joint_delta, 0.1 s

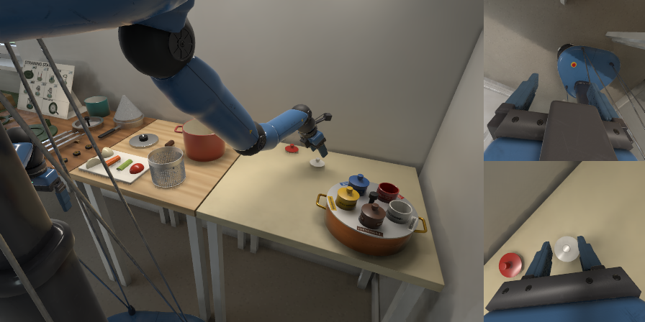R joints 35 36 54 -15 -58 -153, 610 -643 70, 31 -48 -82, -84 -54 0, 48. L joints 12 -32 138 0 -106 -12, 231 248 63, 0 0 -100, 0 -100 0, 94. Torso joints 677. Base. Camera -376 -369 627, 85 4 -53, 5 -100 1

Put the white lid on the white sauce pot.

R500502487499510503500 L499501500500500501500 B500500500
